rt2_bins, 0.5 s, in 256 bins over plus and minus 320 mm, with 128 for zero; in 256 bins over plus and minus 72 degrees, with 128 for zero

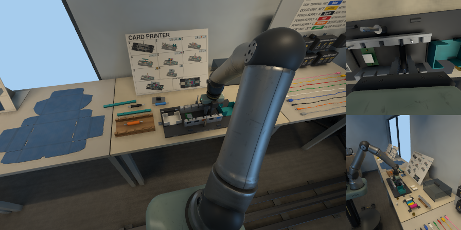R 497 -167 50, 1 0 -100, 0 -100 0, 20. Base. Head -11 50. Camera 8 135 672, 62 -13 -77, -20 -98 0

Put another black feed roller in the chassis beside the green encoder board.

0 129 130 138 128 128 130 198 128 128 128 128 128
